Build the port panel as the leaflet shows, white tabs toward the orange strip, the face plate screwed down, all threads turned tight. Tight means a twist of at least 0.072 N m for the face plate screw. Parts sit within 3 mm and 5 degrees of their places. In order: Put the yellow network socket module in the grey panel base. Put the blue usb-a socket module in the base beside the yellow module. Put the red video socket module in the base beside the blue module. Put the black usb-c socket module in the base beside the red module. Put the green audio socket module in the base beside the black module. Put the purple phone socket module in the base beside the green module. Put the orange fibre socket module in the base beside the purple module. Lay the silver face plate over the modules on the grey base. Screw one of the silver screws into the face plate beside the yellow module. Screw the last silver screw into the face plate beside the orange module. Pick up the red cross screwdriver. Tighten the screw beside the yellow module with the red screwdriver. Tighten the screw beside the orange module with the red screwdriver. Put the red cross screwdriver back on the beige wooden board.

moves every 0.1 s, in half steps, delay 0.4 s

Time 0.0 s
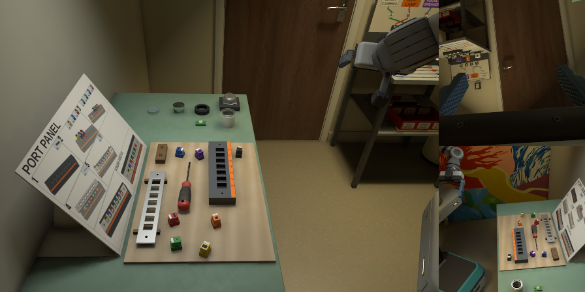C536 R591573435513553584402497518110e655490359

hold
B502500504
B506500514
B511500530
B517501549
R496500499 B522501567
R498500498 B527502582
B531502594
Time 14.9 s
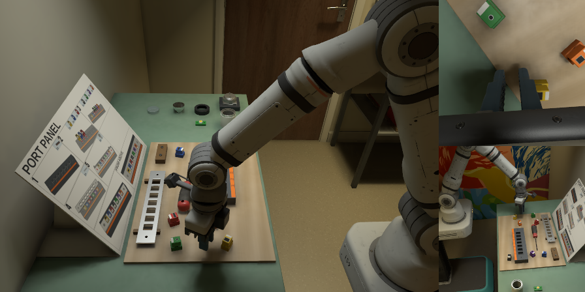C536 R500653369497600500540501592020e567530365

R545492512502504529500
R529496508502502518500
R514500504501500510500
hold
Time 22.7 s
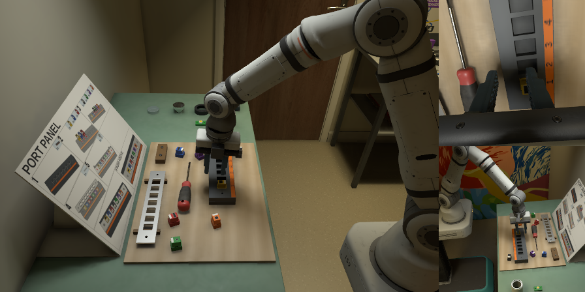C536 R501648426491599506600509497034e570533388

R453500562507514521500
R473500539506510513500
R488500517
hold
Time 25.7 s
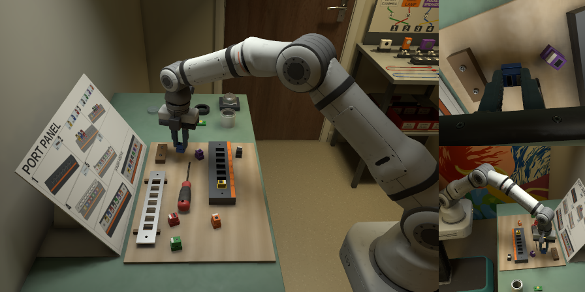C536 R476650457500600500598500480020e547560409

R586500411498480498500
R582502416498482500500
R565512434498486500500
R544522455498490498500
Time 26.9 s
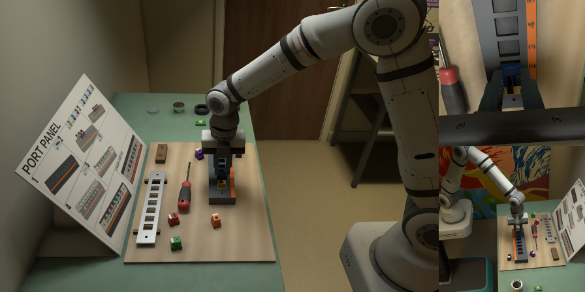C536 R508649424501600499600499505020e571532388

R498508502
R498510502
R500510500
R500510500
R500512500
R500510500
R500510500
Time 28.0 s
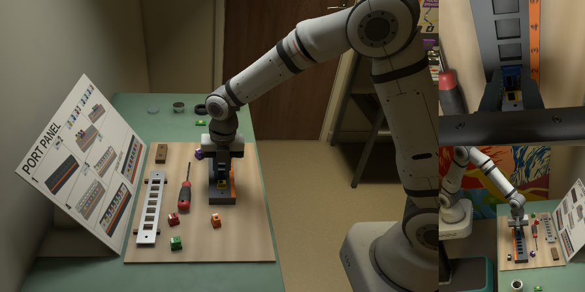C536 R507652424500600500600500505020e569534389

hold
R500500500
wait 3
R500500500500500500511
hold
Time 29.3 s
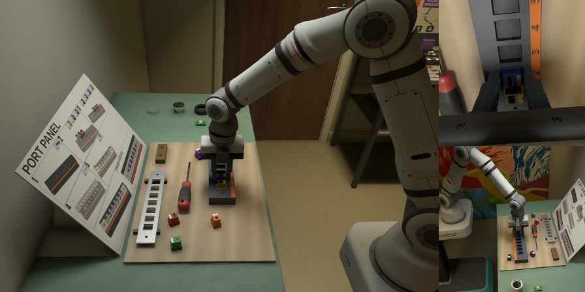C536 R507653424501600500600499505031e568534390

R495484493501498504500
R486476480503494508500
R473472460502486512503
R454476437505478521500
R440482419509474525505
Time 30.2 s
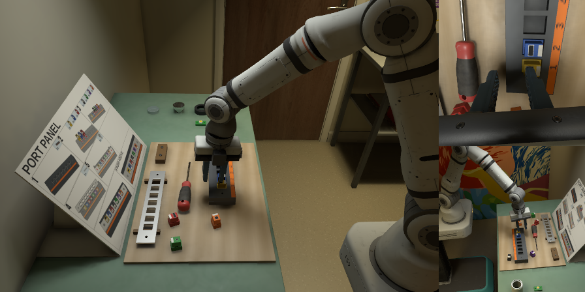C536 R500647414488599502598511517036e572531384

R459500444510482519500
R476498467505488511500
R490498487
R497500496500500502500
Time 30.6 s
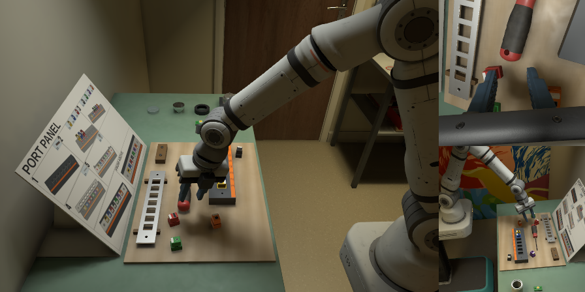C536 R486646395468594507589528537036e572529375

hold
hold
R498504502499500494500
R496508503498500486500
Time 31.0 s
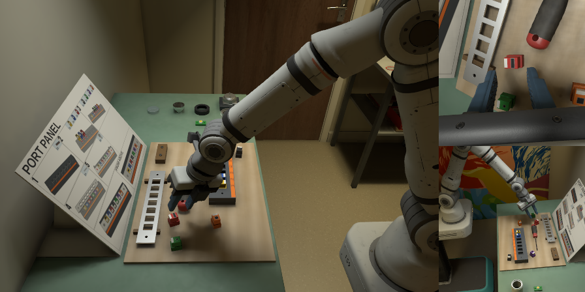C536 R482646389461592508584532545036e572529371

R490516503495500473500
R488520502493500463497
R485524504491500459500
R487526504491500462500
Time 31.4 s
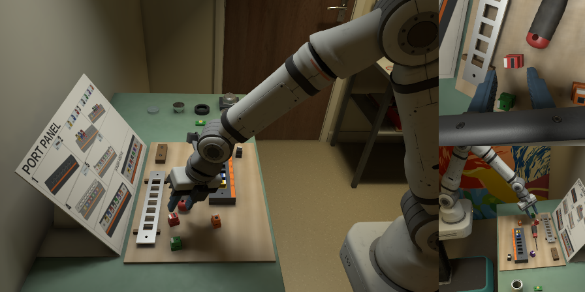C536 R481647389463593507585530544036e571529371

R492530503494500471500
R494530501496500481500
R498524500
R500516500500500498467
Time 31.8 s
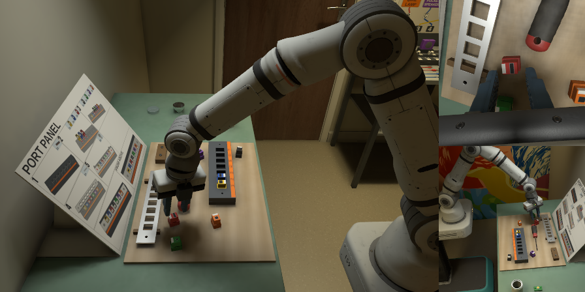C536 R479651389489599502590509543033e560535374

R502508500
hold
hold
hold
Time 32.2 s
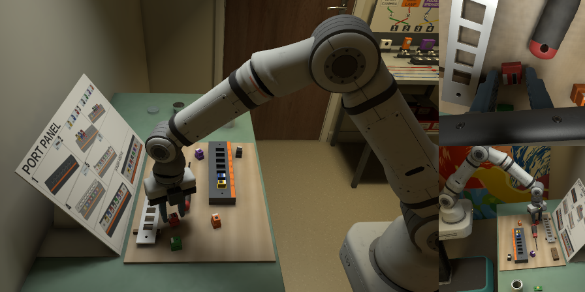C536 R478657390500600500590500543029e551542376

hold
R500488500
R500472500500498500500
R505450507500484500500
R510438513500468500500
R519446525498446500500
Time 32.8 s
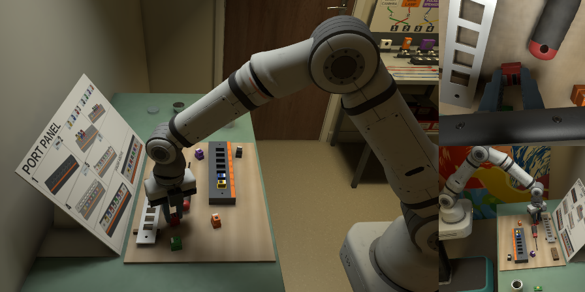C536 R478657390500600500590500543020e550543376

R526464536498428500500
R531482542500418500500
R532494545500416500500
R532498545500414500500
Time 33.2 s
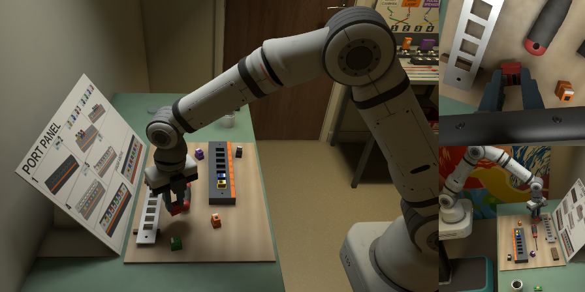C536 R479647391500600500582500557020e555539375

R532500547500414500500
R534500545500414500500
R534500545500414500500
R532500545500414500500
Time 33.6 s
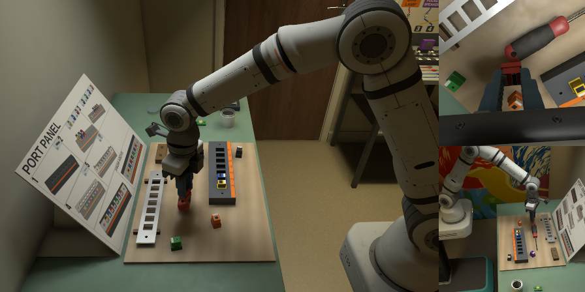C536 R485643400500600500536500593020e561536378

R532498545500414500500
R534500545500414498500
R534500545500414500500
R532500545500414500500
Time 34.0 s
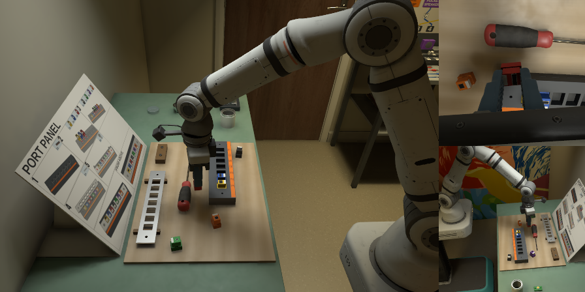C536 R492643410500600500474500596020e565534382

R532498545500414500500
R532500545500416500500
R531504542500422500500
R524514531500438500500
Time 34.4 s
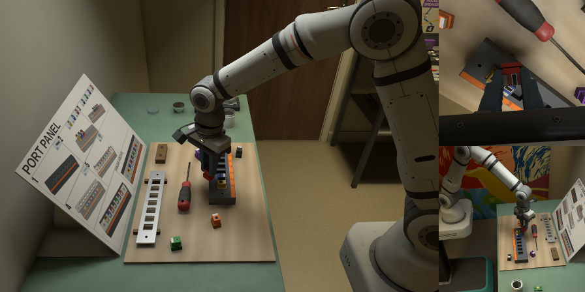C536 R499644420500600499422500563020e568533385

R515522520500458500500
R507524509500478500500
R502518502
R500510500
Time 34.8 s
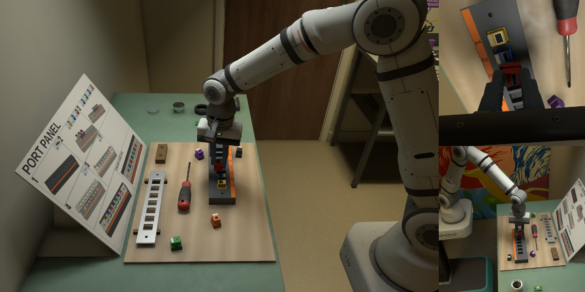C536 R506644429500600500400500509020e571532389

hold
hold
hold
R500502500
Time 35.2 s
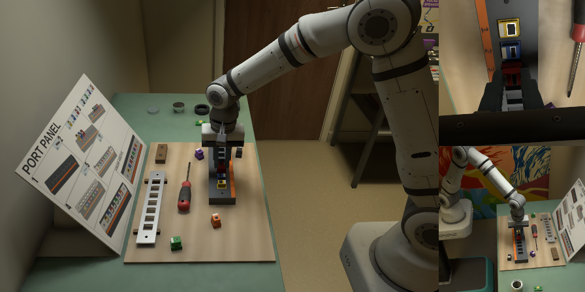C536 R507648431500600500400500495020e570534391

R500506500
R500508500
R500510500
R500510500
R500510500
R500508500
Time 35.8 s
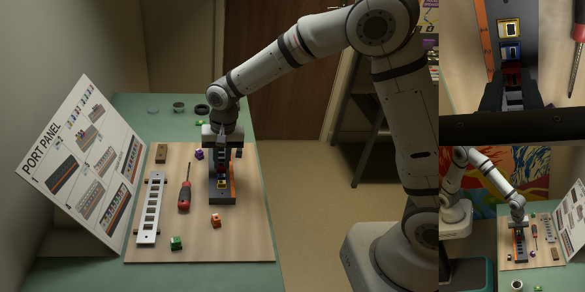C536 R507649431500600500400500495020e570534391

R500508500
R500510500
R500510500
R500508500
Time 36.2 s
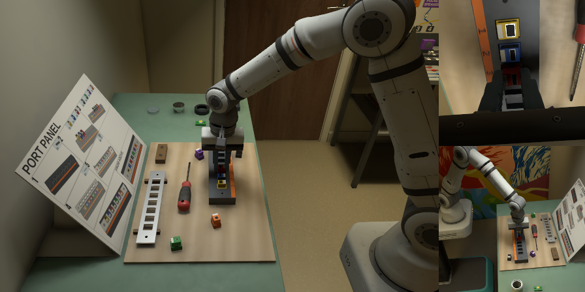C536 R507651431500600500400500495020e569535392

hold
hold
R500500500
hold
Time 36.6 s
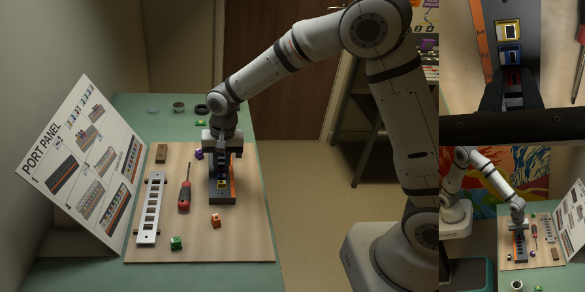C536 R507653431500600500400500495020e568535393

hold
hold
R500500500500500500511
hold
hold
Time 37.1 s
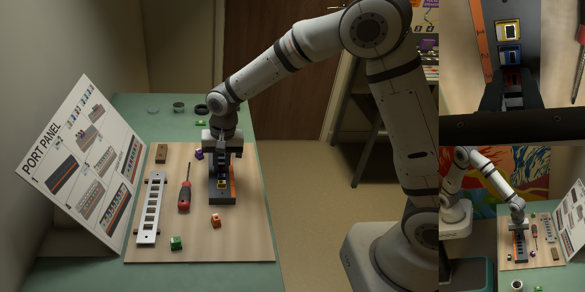C536 R507653431500600500400500495020e568535393

hold
R500498500
R500492500
R501482504502508500500
R508474513503522504500
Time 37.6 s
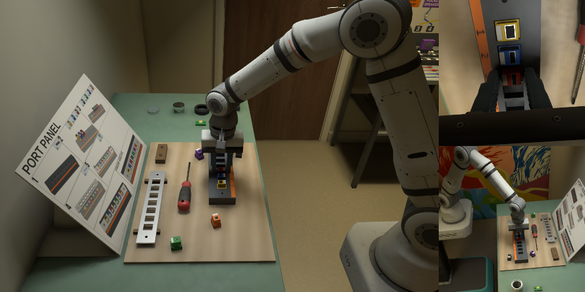C536 R507653431500600500400500495031e568535393

R515472522507542507503
R522480533509562511500
R527488540508576515500
R528490544508582519500
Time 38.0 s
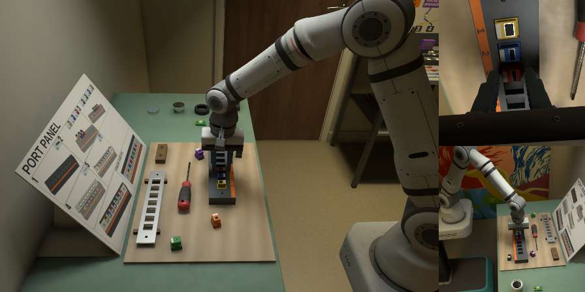C536 R507651431500600501400500499031e569535392

R530492546507584521500
R528494546505584525500
R528496546503584527503
R528498544500584528500
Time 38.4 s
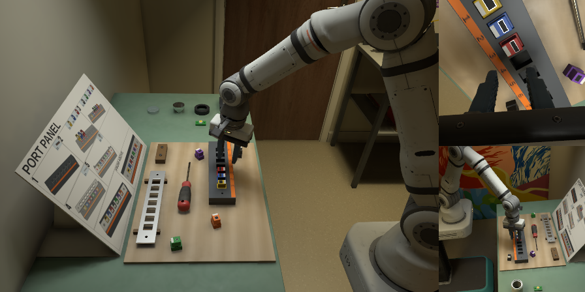C536 R512647439492599508411489545034e575531391

R529500542498582528500
R527502542496578530500
R525500538496568528500
R518500529497550522500
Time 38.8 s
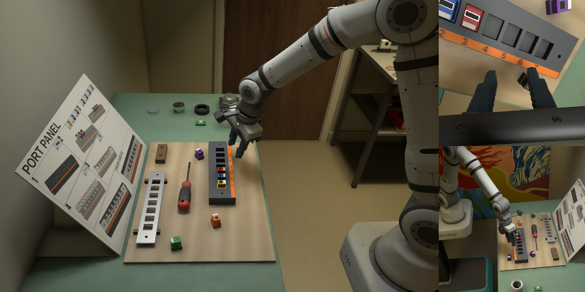C536 R518646449482597518456475587037e581529391

R510500517498530514500
hold
R502500502500502502500
hold
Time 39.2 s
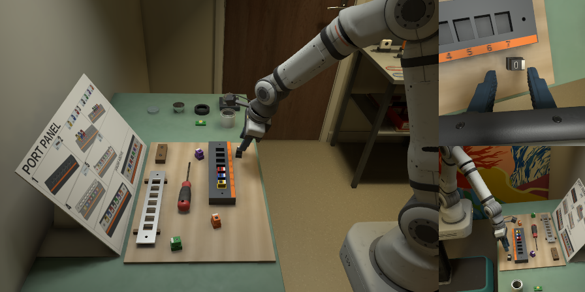C536 R523646457474593527512475596037e585528392

hold
R498504500497500496500
R496508501489500489497
R493516505480500481500
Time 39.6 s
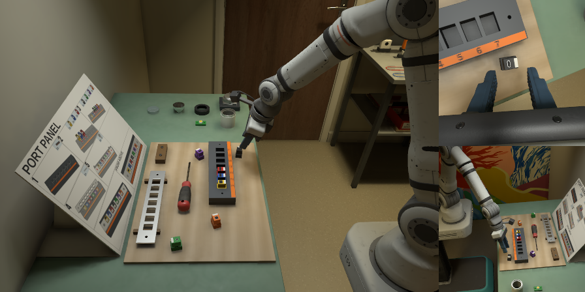C536 R524646459472592529521476595037e586528393

R491520509473498474500
R491524509469498472500
R491526509471498472500
R493530505479500479500
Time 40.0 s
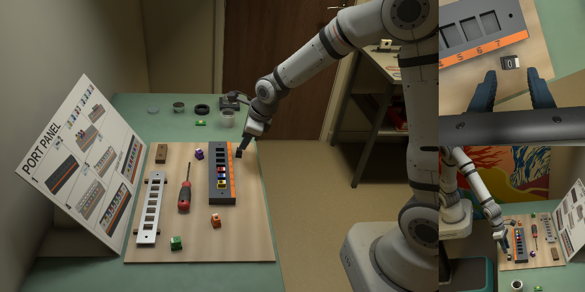C536 R524647459477594524520480596037e585528394

R496530503487500488500
R500524502495500495500
R502516500498500498466
R500508500
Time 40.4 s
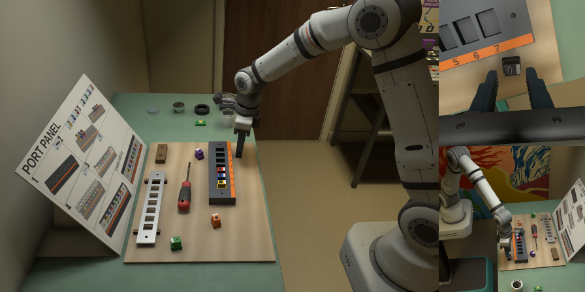C536 R522653461496600504516497599034e576536404

hold
R500500500
hold
hold
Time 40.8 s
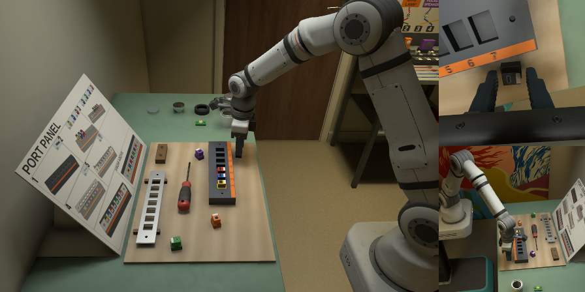C536 R522657461500600500517500599034e572540408

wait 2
R500488500
R498472498500502500500
R495452491500512500500
R490440483500526500500
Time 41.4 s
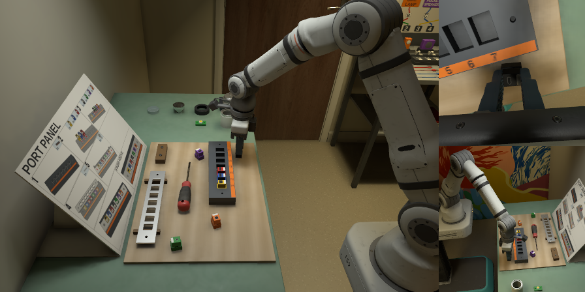C536 R521657461500600500517500599020e571541408

R482446471500546500500
R475462460500564500500
R470482456500574500500
R470494454500580500500
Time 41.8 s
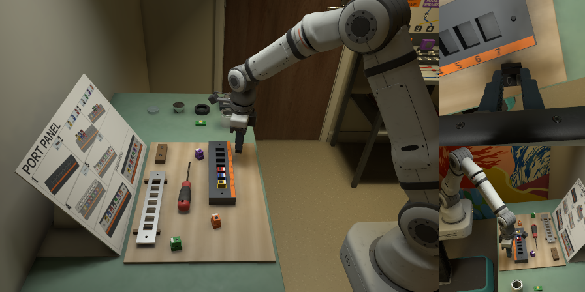C536 R521650460500600500522500597020e573538406

R470500452500582500500
R470500452500582500500
R472502456500580500500
R475506460500574500500
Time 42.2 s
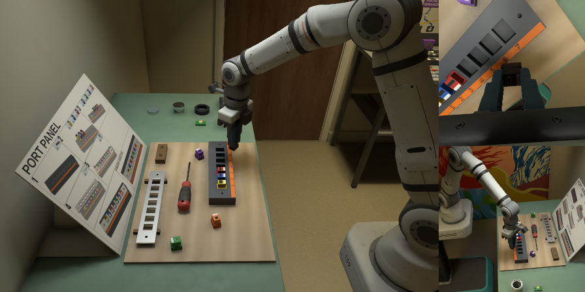C536 R515644451500600500564500577020e574535400

R480514469500556500500
R487520478500538500500
R493522489500518502500
R498518498500506502500
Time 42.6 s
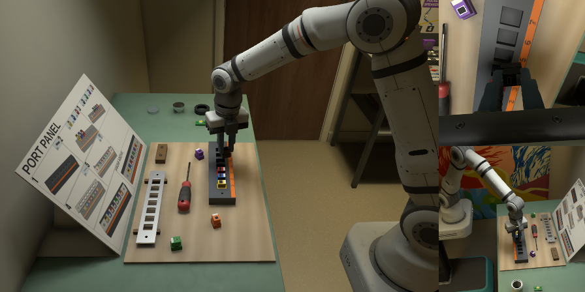C536 R509644442501600500596500528020e572534396

R502510500
hold
R500500500
hold
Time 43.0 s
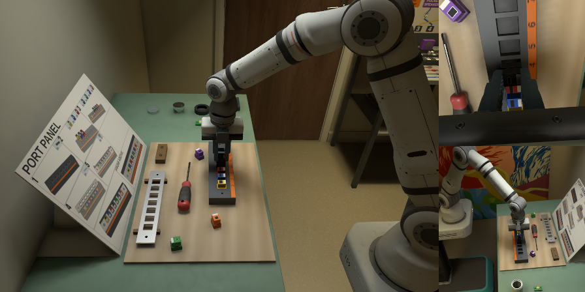C536 R507648438500600500600500505020e569535394

hold
R500504500
R498508502
R498510502
R500508500
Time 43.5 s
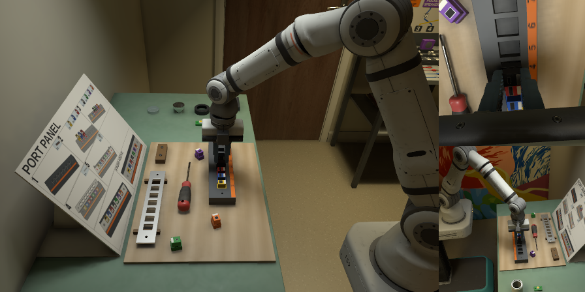C536 R507649438500600500600500504020e569536395

R500510500
R500512500
R500510500
R500510500
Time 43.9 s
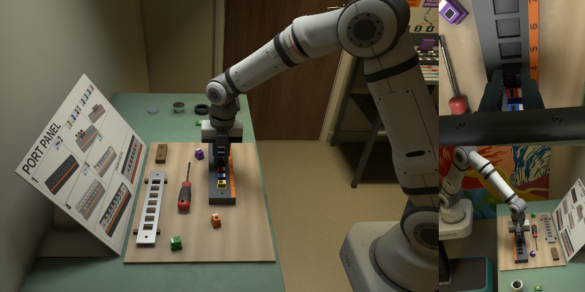C536 R507650438500600500600500504020e568536395

R500510500
R500508500
R500506500
hold
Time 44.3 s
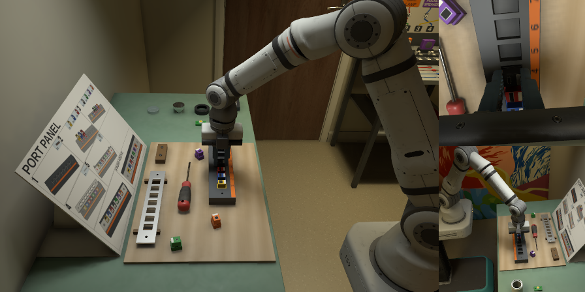C536 R507653438500600500600500504020e567537396

hold
R500500500
hold
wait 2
R500500500500500500511
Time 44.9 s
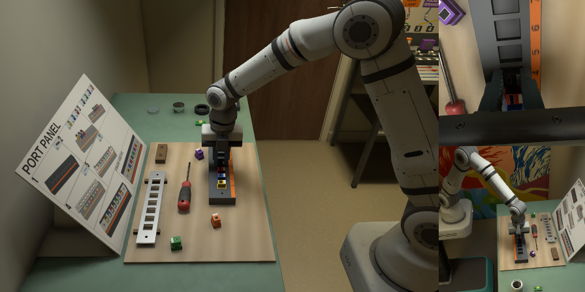C536 R507653438500600500600500504020e567537396

hold
hold
hold
R500498500
R500494500
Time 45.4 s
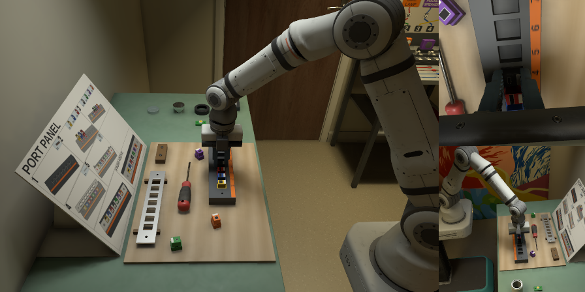C536 R507653438500600500600500504022e567537396

R497486494
R493476475501498504500
R484472452501498508503
R476476422502496514500
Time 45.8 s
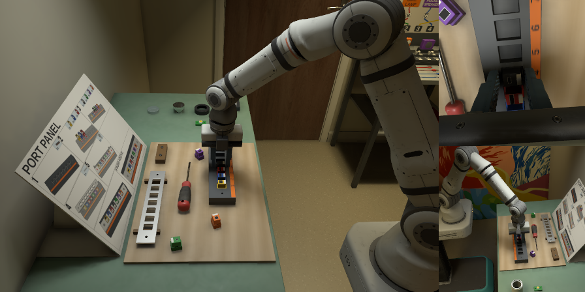C536 R507653438500600500600500504031e567537396

R466484403502496516500
R464490390502496518500
R462492388501496520500
R463492386501496520500
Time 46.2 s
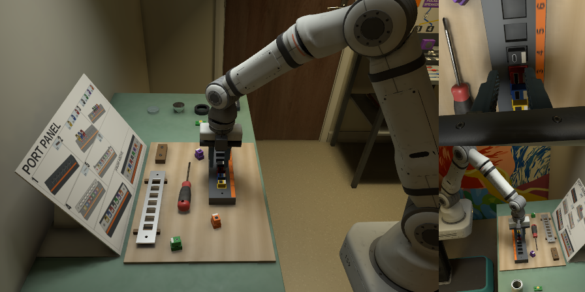C536 R504649431496600500600504505031e569534392

R463494386501496520503
R463498386501496520500
R464500390501496520500
R465500395501496520500
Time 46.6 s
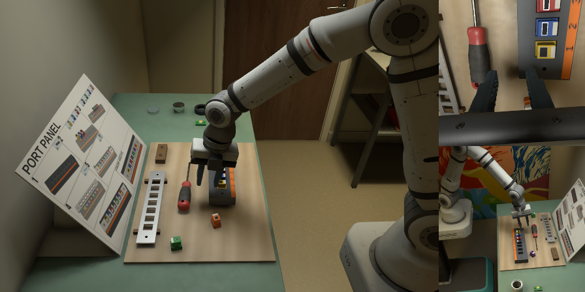C536 R497646408482598502598518509034e573529381

R468500407502496518500
R477500432500496512500
R487498458499498508500
R494498481
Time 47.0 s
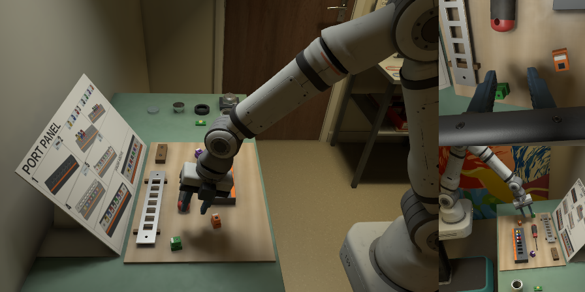C536 R489646384468595503594531512037e575527371

hold
hold
R498504502501498494500
R496508501500496484497
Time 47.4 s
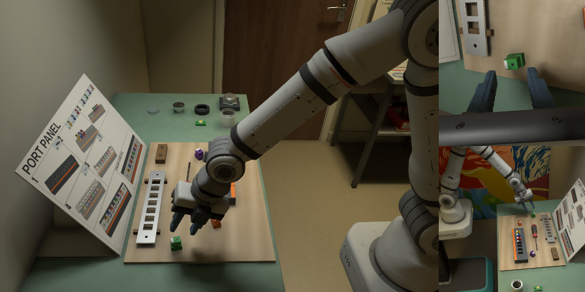C536 R485646371460592503591539514037e575527366

R490516503500492472500
R488522502501488464500
R488526502501488460500
R488526500499488462500
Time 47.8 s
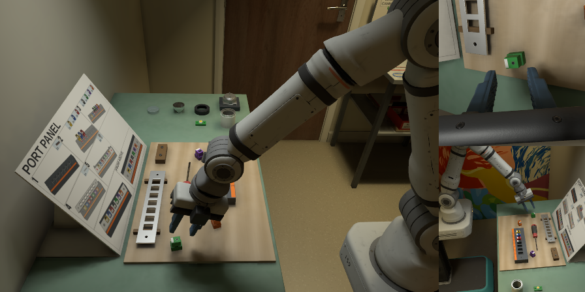C536 R485646371463593502592536515037e574527365

R492528501498492469500
R496530501498496482500
R498526502499498492500
R498516500500498498466
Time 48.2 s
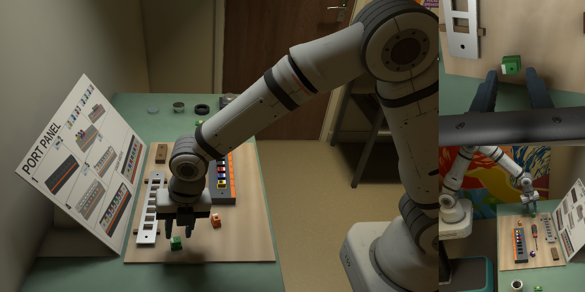C536 R482651371488599501597511522034e563533366

R500508500
hold
hold
hold
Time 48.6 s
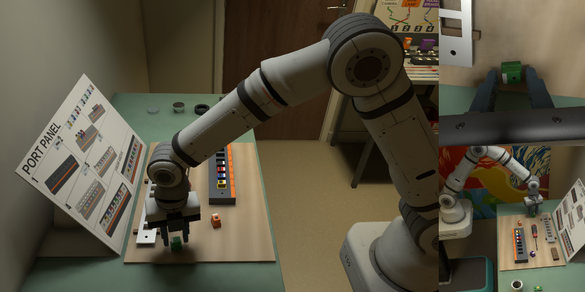C536 R481657372500600499597500525034e554539367

hold
hold
hold
R500488500
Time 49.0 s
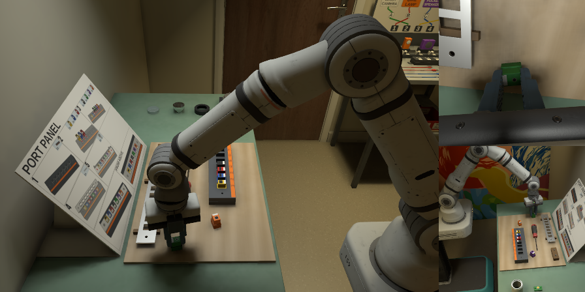C536 R481657372500600500597500526020e553540367

R502472502500498500500
R503452506500486500500
R506442515500470500500
R512446532500450500500
R518462549500432500500
R522480563498422500500
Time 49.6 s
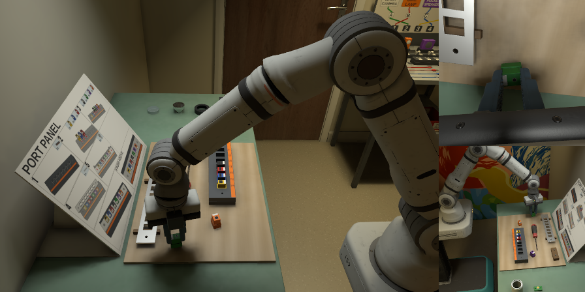C536 R481654372500600500596500527020e554539367

R525492570500418500500
R527500574500416500500
R527500574500416498500
R527500574500418498500
